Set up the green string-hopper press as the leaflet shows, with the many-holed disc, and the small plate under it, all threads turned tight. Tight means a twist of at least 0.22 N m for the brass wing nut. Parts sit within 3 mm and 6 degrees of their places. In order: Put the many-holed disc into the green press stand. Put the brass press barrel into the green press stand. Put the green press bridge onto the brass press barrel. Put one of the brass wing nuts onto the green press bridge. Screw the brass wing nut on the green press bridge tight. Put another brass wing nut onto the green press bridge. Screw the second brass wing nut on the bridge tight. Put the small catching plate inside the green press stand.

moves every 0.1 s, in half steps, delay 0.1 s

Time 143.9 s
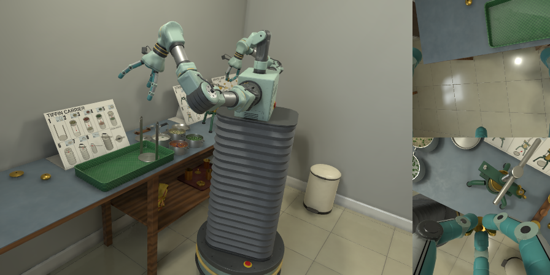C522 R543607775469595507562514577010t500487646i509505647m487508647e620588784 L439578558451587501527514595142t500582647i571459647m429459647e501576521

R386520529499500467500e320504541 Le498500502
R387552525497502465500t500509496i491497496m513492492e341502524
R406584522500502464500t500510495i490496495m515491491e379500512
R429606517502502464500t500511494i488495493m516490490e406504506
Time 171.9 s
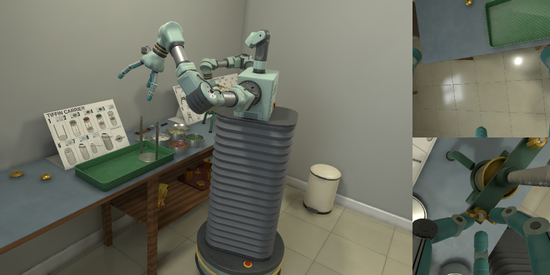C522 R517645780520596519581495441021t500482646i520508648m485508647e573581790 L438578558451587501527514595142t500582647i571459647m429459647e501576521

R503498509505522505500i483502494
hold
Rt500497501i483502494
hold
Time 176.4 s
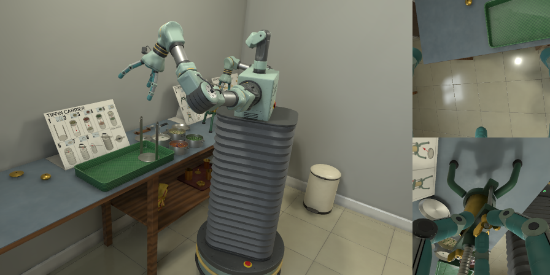C522 R537644805480596481567499426021t500482646i517506646m484511647e611598787 L439578558451587501527514595142t500582647i571459647m429459647e501576521

R506498501491544493500i498505501
R506498501491546491500m501496499
R506498499491546491500i499506501
R504498499491544491500i499507501m502493498
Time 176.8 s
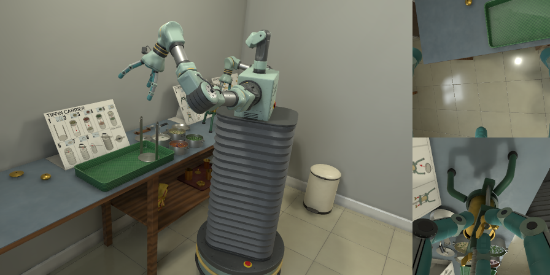C522 R537644805480596481548493412022t500482646i516503646m483514648e612598787 L439578558451587501527514595142t500582647i571459647m429459647e501576521

R504498499493536493500
R504498499495528495500i498512501m503491497
R502498498495522495500i498513502m503490497
R502498498497518495500i498515502m504489497
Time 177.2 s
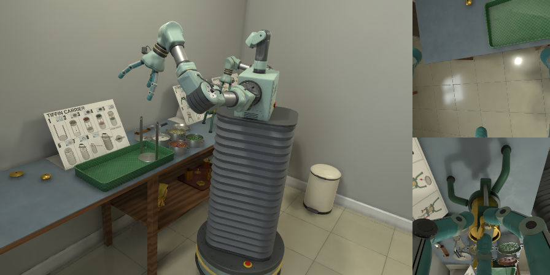C522 R538644805480596481530488405023t500482646i517502646m483515647e612598787 L439578558451587501527514595142t500582647i571459647m429459647e501576521

R502498498497516495500i498515502m504488497
R502498498496516497500i499514502m505487497
R503498496496516497500i499515501m505486496
R503498496496516497500m505485496
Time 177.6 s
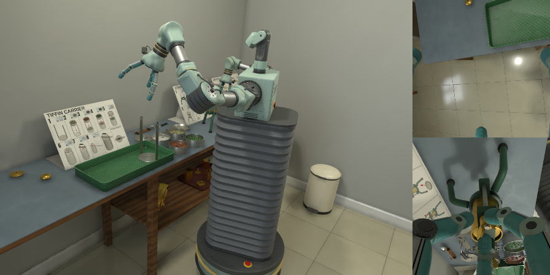C522 R538644806480596481522485404023t500482646i517503646m483515647e612598787 L439578558451587501527514595142t500582647i571459647m429459647e501576521

R502496498500498500500i499516501m505484495
Rm505484495
Ri498517502m505483495
Ri498518502m505482495
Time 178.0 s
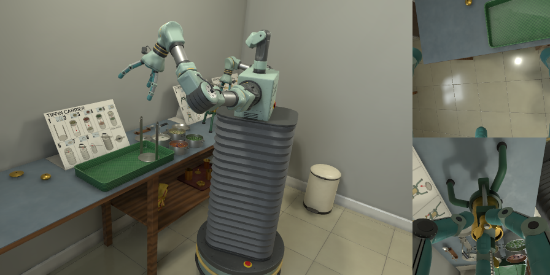C522 R538644805480596480522485404022t500482646i517505646m484513647e612598787 L439578558451587501527514595142t500582647i571459647m429459647e501576521

Ri497518502
Ri497519501m506482494
Rt500499500i497520501m505482494
R500496498502492502500
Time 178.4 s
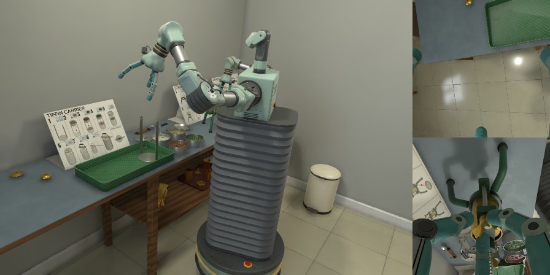C522 R538644806480596480523485404022t500482646i517506647m483512647e612598787 L439578558451587501527514595142t500582647i571459647m429459647e501576521

R499496496505478505500i498520500m505482493
R497488493509456509500i498521500m505481493
R495476493512440512500
R499448494512442512500i497521501m506483493
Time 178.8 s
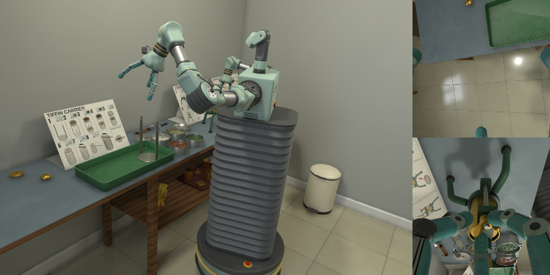C522 R537644805480596481537489408022t500481647i517508646m483509647e612598787 L439578558451587501527514595142t500582647i571459647m429459647e501576521

R503418494509456509500
R513390494507472507500m505488494
R517370495509482507500i495503499m498507503
R501364494516482515500i500489499m495512505
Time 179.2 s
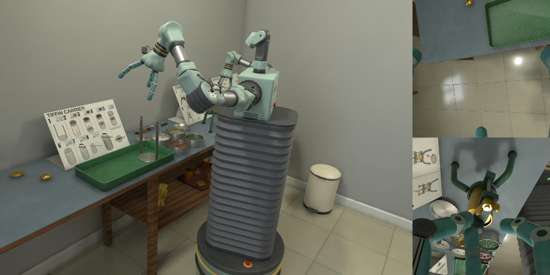C522 R538632805480596481558497419027t500481647i514528647m488493640e611596787 L439578558451587501527514595142t500582647i571459647m429459647e501576521

R471368491523480522500i501486499m496512505
R433388486530476527500i501490499m498509503
R400414481534474529500i502492500
R378446475536472530500i501495500
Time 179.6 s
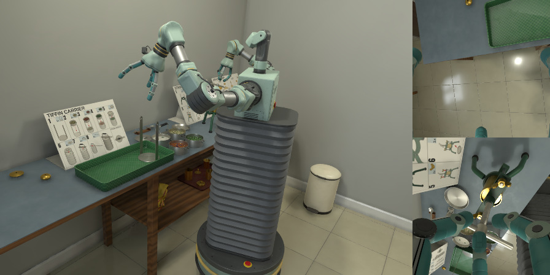C522 R533613804471595490566513426023t500481647i516513647m484508646e608592788 L439578558451587501527514595142t500582647i571459647m429459647e501576521

R365474473536472530500
R361500471536474528500
R361520471536474528500e451470505
R365540473535474524500
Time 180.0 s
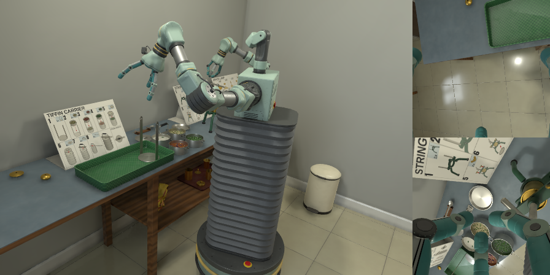C522 R511609801458591504572536441022t500481647i516509647m484509647e600586790 L438578558451587501527514595142t500582647i571459647m429459647e501576521

R368554474533474519500
R376570477528472512500
R384586478523472506500
R396600480520472501500
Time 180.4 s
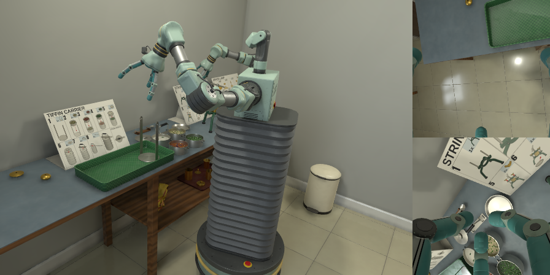C522 R490617798449585512576552460022t500481647i516509647m484509647e591582791 L439578558451587501527514595142t500582647i571459647m429459647e501576521

R409610484518472499500
R431602487514476498500
R451586490512480500500
R473556494
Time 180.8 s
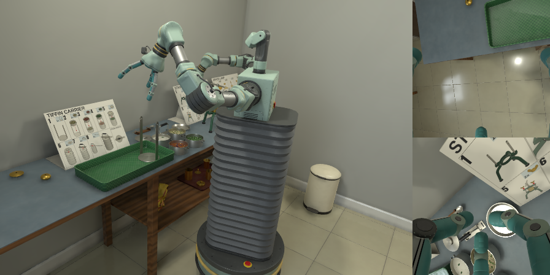C522 R476633795448584513581554476022t500481647i516509647m484509647e579581791 L438578558451587501527514595142t500582647i571459647m429459647e501576521

hold
R498510500
hold
hold
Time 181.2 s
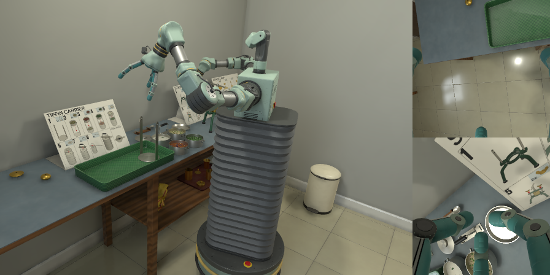C522 R473638795447584513581555481022t500481647i516509647m484509647e575583791 L439578558451587501527514595142t500582647i571459647m429459647e501576521

hold
B500502499
B499508495
B498519487
B497531479
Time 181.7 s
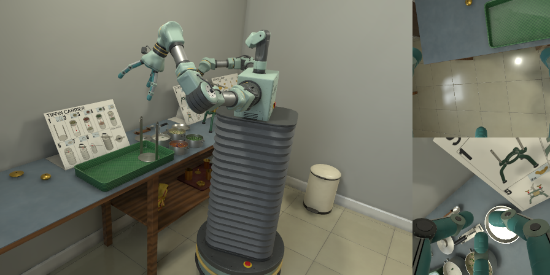C522 R474639795447584513581555480022t500481647i516509647m484509647e575583790 L438578558451587501527514595142t500582647i571459647m429459647e501576520

B496542472
B496551467
B495559461
R500498498 B495564458
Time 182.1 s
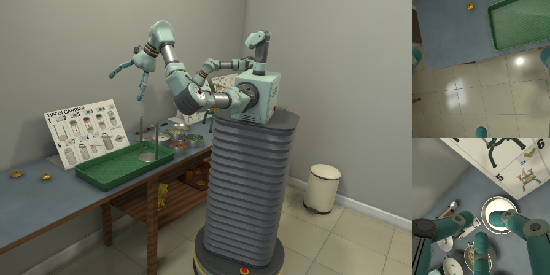C522 R482639786448584517580555474022t500481647i516509647m484509647e582583774 L429578553451587505534514593142t500582647i571459647m429459647e489577511

B495567455
B495568455
B495566456
B495563459
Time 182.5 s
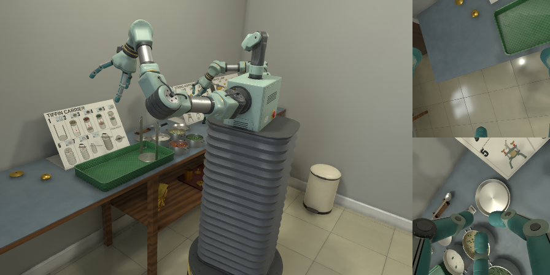C522 R493639771450584523576555465022t500481647i516509647m484509647e591583747 L412578546452587511545514588142t500582647i571459647m429459647e466576497

B496557462
B496550467
B497540473
B497529480
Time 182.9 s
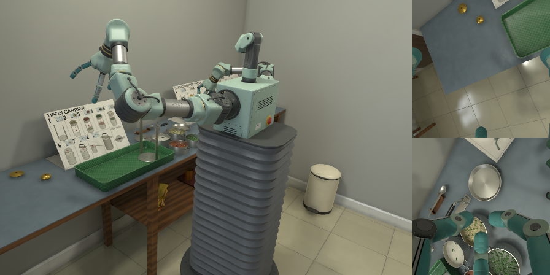C522 R501638756453584529572555457022t500481647i516509647m484509647e597583722 L396579540454587516554514583142t500582647i571459647m429459647e445576487

B498517488
hold
hold
hold
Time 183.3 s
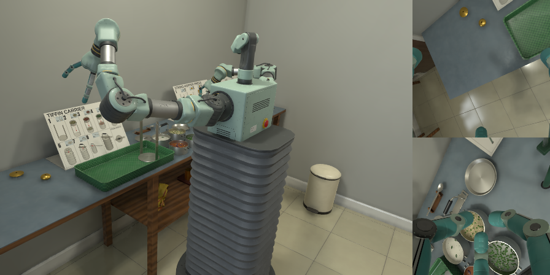C522 R504638751455584530570555454022t500481647i516509647m484509647e598583713 L390579540455587518558514580142t500582647i571459647m429459647e437576485

hold
hold
hold
hold
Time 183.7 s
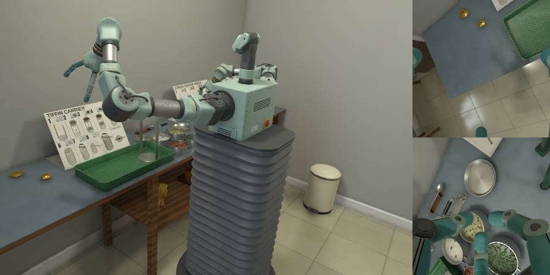C522 R504639752454584530570555454022t500481647i516509647m484509647e598583713 L391578541454587517558514581142t500582647i571459647m429459647e438576485

hold
hold
R491508509
R478520515
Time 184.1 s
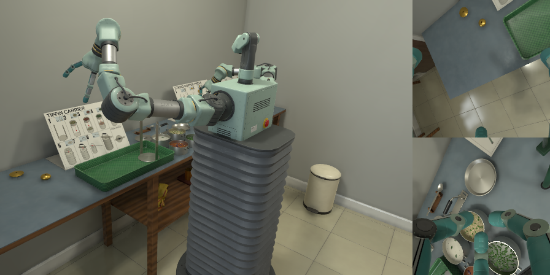C522 R504639751454584530570555454022t500481647i516509647m484509647e598583713 L391578540454587517558514581142t500582647i571459647m429459647e438576484

R460548524
R451574529
R448600533500498500500
R453612531
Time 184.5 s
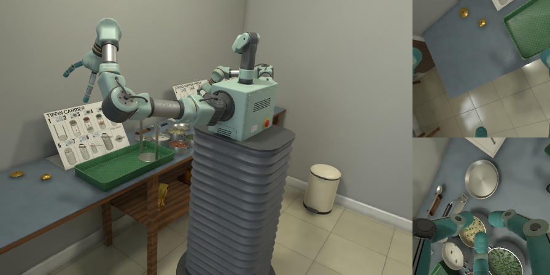C522 R499644754455584530570554454022t500481647i516509647m484509647e592585715 L391578540454587518558514581142t500582647i571459647m429459647e438576484

R457620528
R462622526
R466622523e425562503
R469618519e425562499
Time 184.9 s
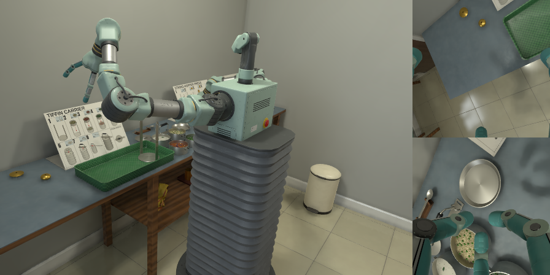C522 R491663759454584529571554455022t500481647i516509647m484509647e581592716 L391578540454587517558514581142t500582647i571459647m429459647e438576484

R476598514
R484574510
R493544505
hold
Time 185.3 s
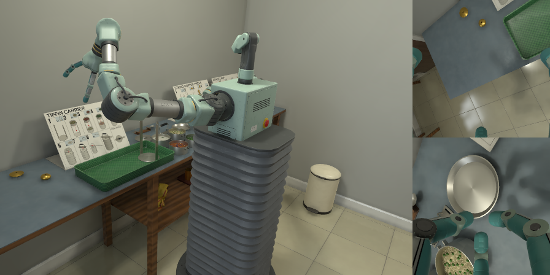C522 R487679762454584529571554455022t500481647i516509647m484509647e572601716 L391578540454587517558514581142t500582647i571459647m429459647e438576484

R500506500
R500498498500498500500
R500498498
hold
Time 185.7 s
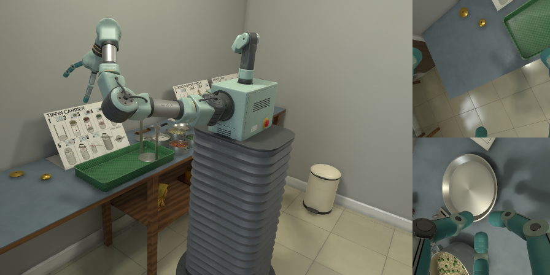C522 R486682763454584529571554455022t500481647i516509647m484509647e570603716 L391578540454587518558514581142t500582647i571459647m429459647e438576484

hold
hold
R498516500
R493540503
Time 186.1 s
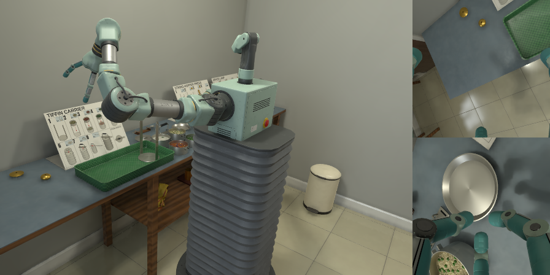C522 R486683763454584529571554455022t500481647i516509647m484509647e570603716 L391578540454587517558514581142t500582647i571459647m429459647e438576484

R491566503
R491580505500502502500
R489574506
R487558508
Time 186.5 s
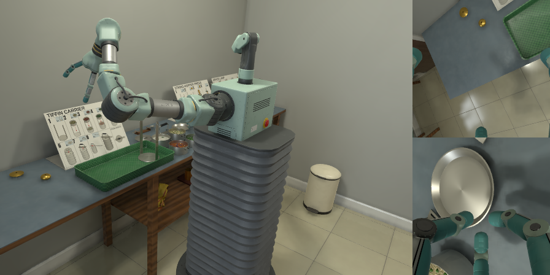C522 R485692764454584529571554455022t500481647i516509647m484509647e566608715 L391578540454587518558514581142t500582647i571459647m429459647e438576484

R489534506
hold
R500502500502500500500
hold
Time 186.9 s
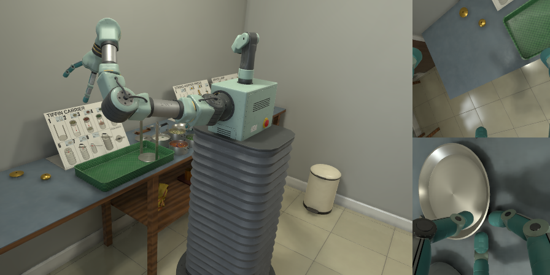C522 R483698765454584529570555454022t500481647i516509647m484509647e561614713 L391578540454587517558514581142t500582647i571459647m429459647e438576484

hold
hold
R500498500t500504500i496498500m504498500
R498500500t500505500
R496502499t500505500i496498500m505497500
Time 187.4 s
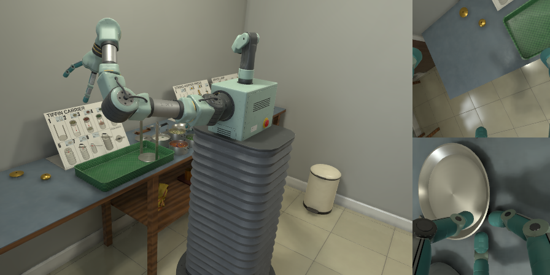C522 R483699765454584529571555455020t500482647i516509647m484509647e561615713 L391578540454587518558514581142t500582647i571459647m429459647e438576484

R498502500t500505500i496497500m505497500
R498502500t500505500i496498500m505497500
Rt500505500i496498500m505497500
R500500500t500505500i495498500m505497500
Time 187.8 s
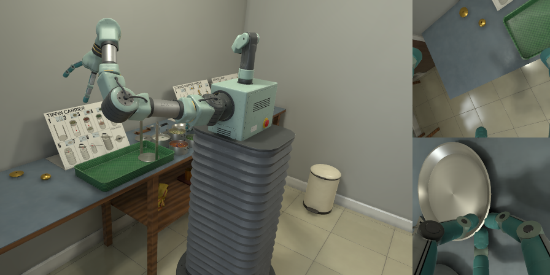C522 R482699765454584529571555455007t500488647i511506647m490505647e560615712 L391578540454587518558514581142t500582647i571459647m429459647e438576484

Rt500501500i499500500m501500500
Rt500510494i489493493m512493492
Rt500519488i479487483m523487482
Rt500525483i473483476m529483474
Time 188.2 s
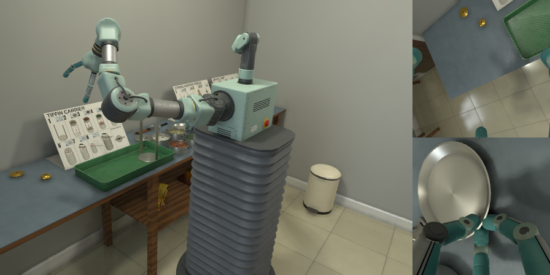C522 R482699765454584529571555455002t500490647i507505646m493504647e560616712 L391578540454587518558514581142t500582647i571459647m429459647e438576484

hold
Ri474484477m527483476
hold
hold
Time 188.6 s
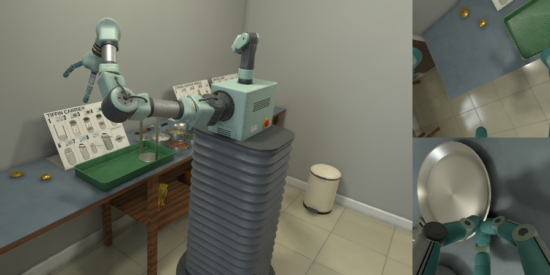C522 R482699765454584529571555455000t500492646i503504644m496504645e559616712 L391578540454587518558514581142t500582647i571459647m429459647e438576484

R502480498m526483476
R505460497
R520432491
R539416482500500500500
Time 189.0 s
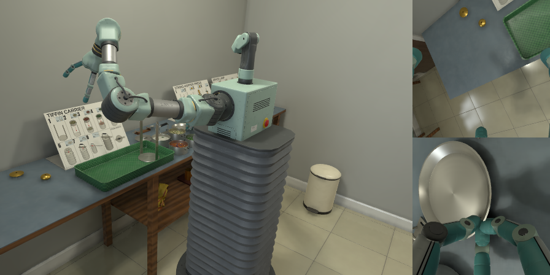C522 R482698765454584529571555455000t500492646i503504644m496504645e560614713 L391578540454587517558514581142t500582647i571459647m429459647e438576484

R565410470
R587414461500502500500
R602420455500504500500
R609424452498506500500i477484479e624444499
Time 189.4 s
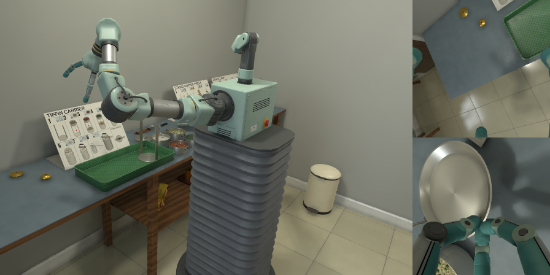C522 R489685762454584530571555455000t500492646i503504644m496504645e573604716 L391578540454587518558514581142t500582647i571459647m429459647e438576484

R613428453498508500500
R614432453498508500500
R618436453500508500500
R620440456500508500500
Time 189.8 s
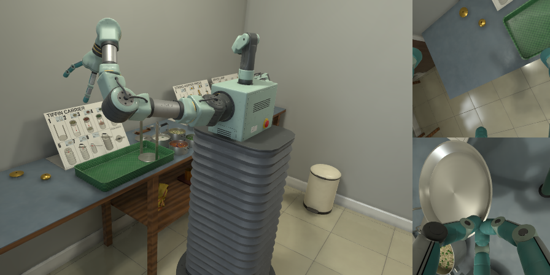C522 R506674755456584531569554452000t500492646i503505644m496504645e593596715 L391578540454587517558514581142t500582647i571459647m429459647e438577485

R624444458500508500500
R625450463500508500500
R629458465500508500500
R632468470500508500500
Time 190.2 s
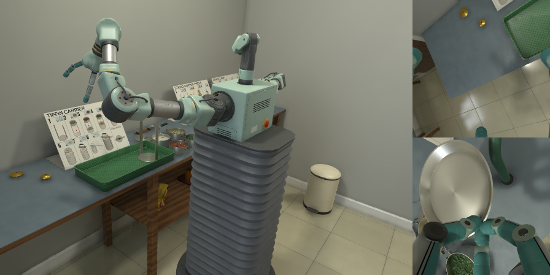C522 R525666749457584533567554449000t500492646i503504644m495504645e614594708 L391578540454587517558514581142t500582647i571459647m429459647e438577485

R635482476500508500500
R634496482500508502500
R630520494500508500500
R623542505500508500500
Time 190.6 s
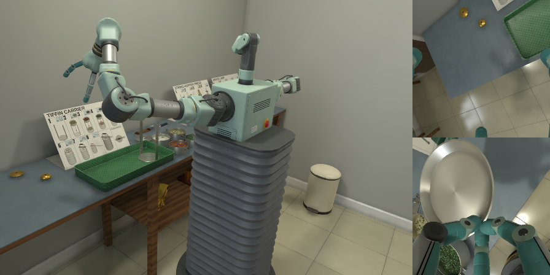C522 R548663745458584535564555446000t500491646i503505644m495503646e636596693 L391578540454587517558514581142t500582647i571459647m429459647e437577485

R602570520500508500500
R580590533500508500500
R552604544500508500500
R529608549500508500500
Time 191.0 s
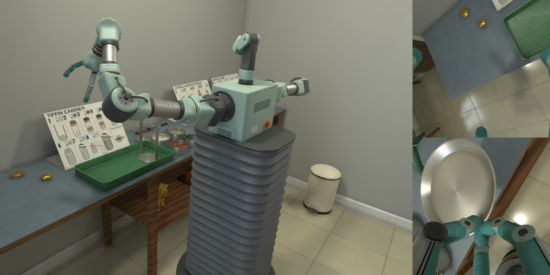C522 R562671747460584537562555444000t500492646i502505643m495503646e641596689 L391578540454587518558514581142t500582647i571459647m429459647e437577485

R512592542
R501570533
R499542518502504500500
hold
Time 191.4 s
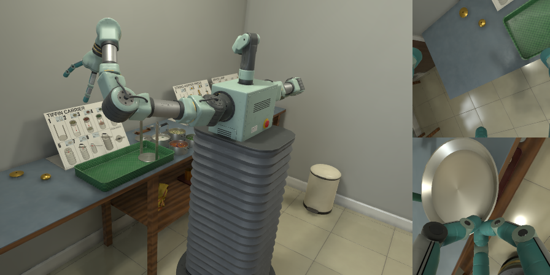C522 R566688755461584538560554441000t500491646i502505643m494503646e632597697 L391578541454587517558514581142t500582647i571459647m429459647e437577485

hold
hold
hold
hold
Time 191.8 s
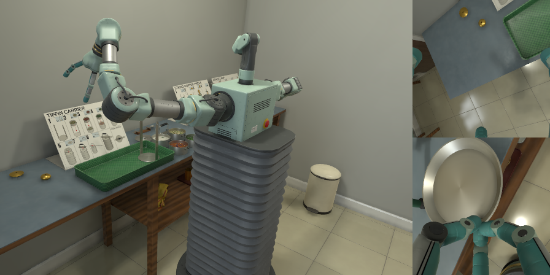C522 R566690755461584539559555441000t500492646i501505643m494503646e631597697 L391578540454587517558514581142t500582647i571459647m429459647e437577485

hold
hold
hold
R500494498
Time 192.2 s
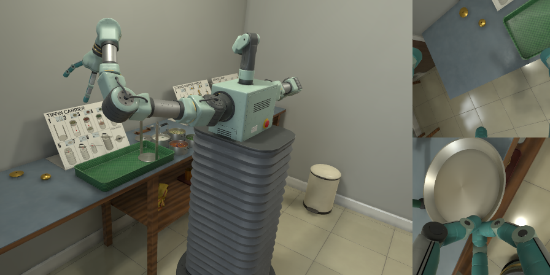C522 R565690755462584539559555441000t500491646i500505643m492502646e631597697 L391578540454587517558514581142t500582647i571459647m429459647e437577485

hold
hold
R500496500
hold
hold
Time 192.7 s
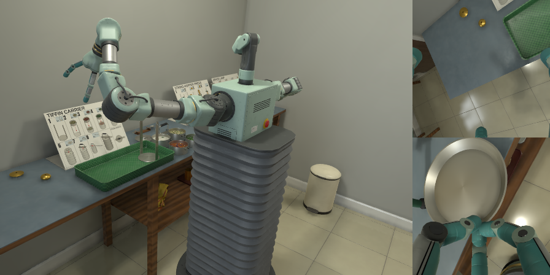C522 R565690755461584539559555441000t500491646i500505643m492502646e631597697 L391578540454587517558514581142t500582647i571459647m429459647e437577485

hold
R491506495507498497500
R477512494513498494500
R455518503520498491500
R436520519522498491500
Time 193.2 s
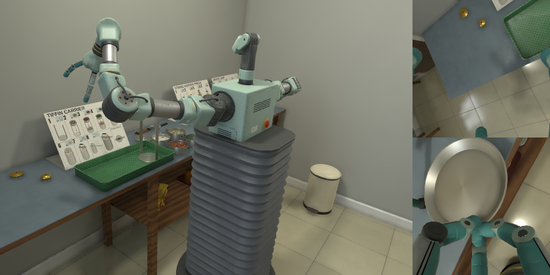C522 R564691755463583541561555443000t500491646i500505643m492502646e630597698 L391578540454587517558514581142t500582647i571459647m429459647e437577485

R425514539517500493500
R423510555e414516547 Le498498502
R423504565
R425502569
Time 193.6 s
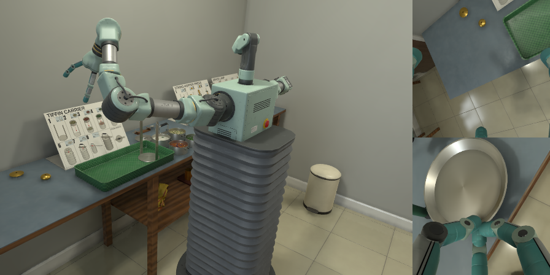C522 R553694762466581548563558448000t500491646i500505643m492501646e619598705 L391578541454587517558514581142t500582647i571459647m429459647e437577485

R426504572
R427506570
R433508565
R443510554
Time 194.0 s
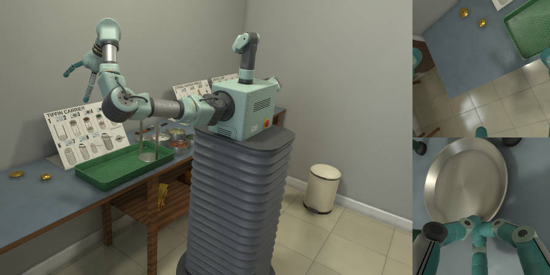C522 R541695773466581548563557448000t500491646i500505643m492501646e606601711 L391578540454587517558514581142t500582647i571459647m429459647e437577485

R464506535
R481502517
hold
hold
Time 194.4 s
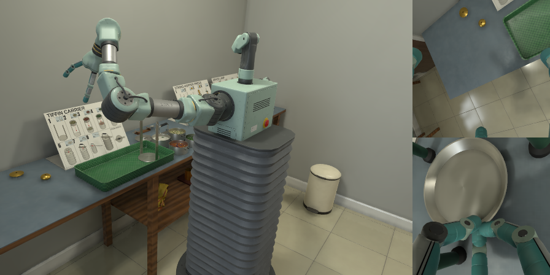C522 R535697779466581548563557448000t500491646i500505643m492501646e595603714 L391578541454587517558514581142t500582647i571459647m429459647e438577485

hold
hold
hold
R502500498
